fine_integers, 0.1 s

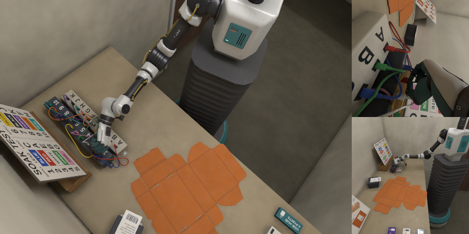R 637 -392 917, 75 -47 -47, 58 81 12, 0, tips 17 38 106, 20 53 108, 6 43 72, -10 40 63, -21 40 57. Base. Camera 821 -30 2041, -41 -7 -91, -39 91 11
63738,-39187,91745,7038,19461,-2599,0,1728,3804,10585,1957,5251,10773,605,4323,7151,-994,4026,6324,-2105,3974,5680,0,0,0

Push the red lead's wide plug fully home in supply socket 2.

63730,-39201,91411,7043,19472,-2602,41,1876,4854,10033,2077,4331,10226,604,4322,6929,-997,4031,6099,-2106,3974,5485,-8,5,-4
